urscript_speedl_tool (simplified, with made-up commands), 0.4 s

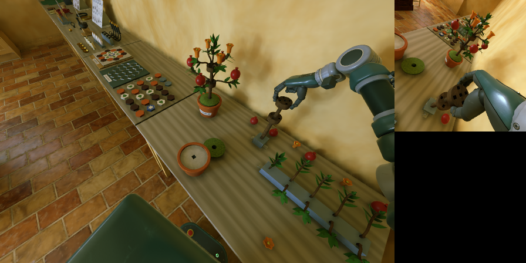R 356 393 452, 0 100 -1, -66 0 75, 52, tips 15 14 124, 24 80 125, 6 81 126, -11 43 56, -22 42 51. Base. Camera 1513, 0 79 61, 100 0 0

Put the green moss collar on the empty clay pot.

speedl(in_tool([0.004, 0.001, 0.049, 0.00, 0.00, 0.00]), a=5)
rq_move(158)
set_thumb([0.000, 0.000, 0.000])
set_index([0.000, 0.000, 0.000])
set_middle([0.000, 0.000, 0.000])
set_ring([0.000, 0.000, 0.000])
set_little([0.000, 0.000, 0.000])
set_base([0.000, 0.000, 0.000])
